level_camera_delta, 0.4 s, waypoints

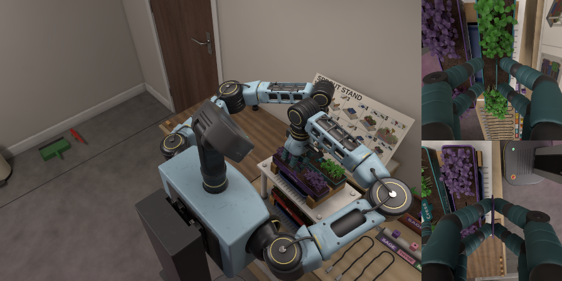R 197 831 708, -1 100 -1, -85 -1 -53, 0, tips 18 -4 131, 19 7 131, -19 7 130, -19 -5 130. L 282 869 829, -2 100 -2, 86 3 50, 18, tips 19 17 131, 19 -17 131, -19 -17 131, -19 16 131. Base. Camera 1254, -7 70 71, 100 10 0

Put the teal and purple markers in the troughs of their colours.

R532502562497498503500t500519490i500470480m500472481r500529481 L420470580500500500499t500500500i500501500m500500500r500500501 B500499500
